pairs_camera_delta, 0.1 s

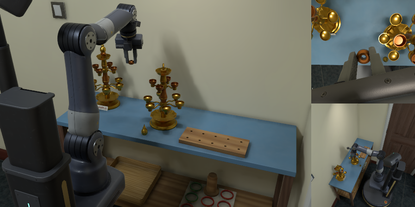R -108 -192 1393, 4 74 67, 99 4 -10, 25. Base. Camera 774, -1 -89 -46

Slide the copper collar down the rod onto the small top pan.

position x=+43 y=-24 z=-24 rotation rx=+0.0 ry=+0.3 rz=+0.3 grip=-25 | base forward=+0 left=+0 turn_left=+0.0
